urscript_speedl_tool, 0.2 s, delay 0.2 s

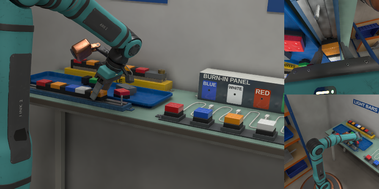R -136 416 1511, -42 88 21, -45 0 -89, 54. Camera 453, 1 26 97, 100 -5 0

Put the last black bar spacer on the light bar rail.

speedl(in_tool([-0.001, 0.002, -0.076, 0.00, 0.00, 0.00]), a=5)
rq_move(130)
